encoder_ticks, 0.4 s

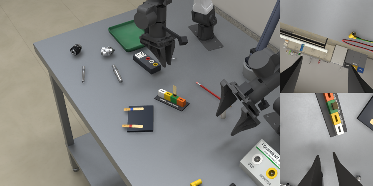R joints 35 8 99 63 87 100, 324 -53 112, 10 14 -98, 90 41 15, 22. L joints -3 -61 152 30 89 9, 280 299 123, 85 1 -52, -10 98 -14, 75. Camera 771 1144 1051, -21 -74 -64, -94 33 -7
2443,2143,3178,2763,3036,3188,22,2018,1350,3780,2395,3055,2149,75

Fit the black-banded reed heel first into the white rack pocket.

2537,2386,2836,2969,3062,3191,22,2018,1350,3780,2395,3055,2149,75
